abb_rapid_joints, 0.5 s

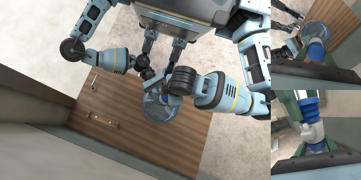R joints 99 20 -117 124 -33 -59 -75, 407 98 322, 60 79 -13, 79 -61 2, 58. L joints 113 30 -76 117 -86 102 -161, 405 99 409, 0 1 -100, 93 37 0, 53. Torso joints 423. Base. Camera 578 15 1053, -22 -8 -97, -34 94 0
T_ROB_R: MoveAbsJ [99.4,20.3,-117.4,123.5,-33.3,-58.5,-75.4], vmax, fine, tool0;
T_ROB_R: g_MoveTo 57.9;
T_ROB_L: MoveAbsJ [112.6,30.5,-76.4,117.5,-86.1,102.4,-161.0], vmax, fine, tool0;
T_ROB_L: g_MoveTo 52.6;
Set_torso [422.9];
Set_base [0.0,0.0,0.0];

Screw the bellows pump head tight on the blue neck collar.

T_ROB_R: MoveAbsJ [99.3,20.2,-117.5,123.4,-33.2,-58.6,-75.4], vmax, fine, tool0;
T_ROB_R: g_MoveTo 48.1;
T_ROB_L: MoveAbsJ [112.6,30.5,-76.5,117.9,-86.7,102.3,-162.2], vmax, fine, tool0;
T_ROB_L: g_MoveTo 63.6;
